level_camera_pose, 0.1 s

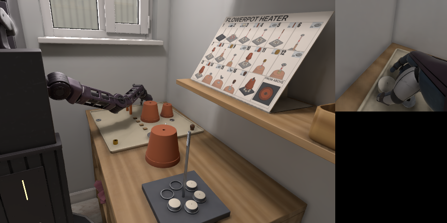R -140 504 1436, -27 84 47, 86 -2 51, 34, tips 13 8 105, 13 71 106, 5 36 62, -8 34 56, -18 33 50. Base. Camera 1319, 2 37 93, 100 -5 0
R465626609473584547586498551034t500500500i500500500m500500500r500500500l500500500 B500500500

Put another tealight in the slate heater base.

R465628609473584547586499551034m499500500r500501500
